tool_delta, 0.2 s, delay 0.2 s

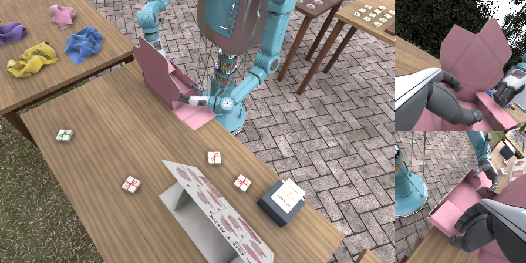R -168 785 944, -24 92 30, 57 38 -72, 16, tips 16 31 124, 21 62 124, 4 62 124. L -25 816 781, -60 14 79, 80 11 59, 64, tips 29 -9 125, 22 -88 126, 10 -89 125. Base. Camera 1669, 4 83 55, 100 -4 0

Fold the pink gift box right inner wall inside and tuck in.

R486490505504500500504t499498500i500502501m500502501 L485504501500500497503t486503500i499501500m495501500 B500500500
